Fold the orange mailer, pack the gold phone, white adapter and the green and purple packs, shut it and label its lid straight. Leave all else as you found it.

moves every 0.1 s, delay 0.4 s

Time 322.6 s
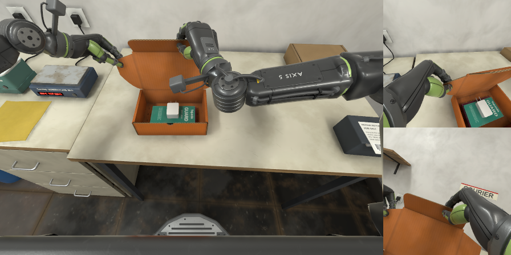C554 R491560360449550570500418558000t517544622i519555625m507554625r490543556l478541551e592543308 L442580371566575506509500400000t515460624i519448625m508448625r490460564l479461558e378551277 E500555

L505498493500481500500
L504498492500480500500i496516492r500499497l500499498
L505499491500480500500e504499509
L507499489500482500500m499520488r500499498l500499498e507497512
L510498487500485500500t503482493i498508497m500511495r500500499l501500500
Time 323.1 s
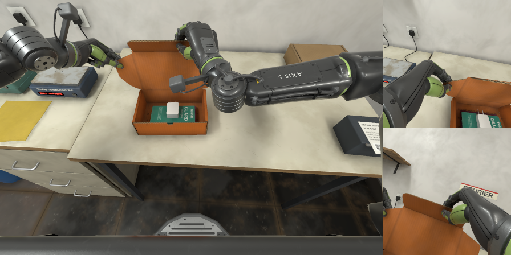C554 R491560360450550571500418558000t518543623i523556625m508553625r490543556l478541551e592543308 L442580369560575529543500410000t513460623i522450625m506447625r490460560l479461554e376549273 E500555

L513498484500489499500t500501500i499500500m500501500r500501501l500501501
L514498485500493499500t500503500i499498500m499498500
L514499488t500504500i499496500m499496500
Ri497484493m496483489 L513500491t500501500i499501499m500499500
L512500492t500502500i499501499m500498500
